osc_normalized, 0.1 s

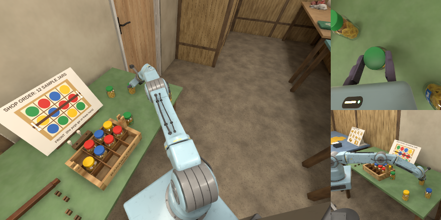R 859 -160 81, 63 37 -68, 50 -87 0, 47. Base. Camera 4 140 752, 55 -38 -74, -57 -82 0

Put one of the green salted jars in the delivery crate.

[-0.005, 0.003, 0.087, 0.000, 0.000, 0.000, -0.06, 0.000, 0.000, 0.000]
